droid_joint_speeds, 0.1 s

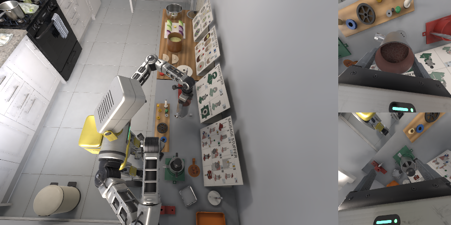R joints 121 40 -75 124 -50 103 -58, 261 -119 380, 0 1 -100, 50 87 0, 110. L joints 112 61 -104 103 102 -93 11, 432 297 249, 0 0 -100, 51 86 0, 91. Torso joints 470. Base. Camera 311 -289 1161, 2 48 -88, 100 3 3

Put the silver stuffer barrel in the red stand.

[-0.02, 0.01, -0.01, 0.03, -0.02, -0.02, 0.01, 0.00, 0.30, 0.50, -0.14, -0.07, -0.04, -0.25, -1.30, 0.27, 0.011, 0.000, 0.000, 0.00]
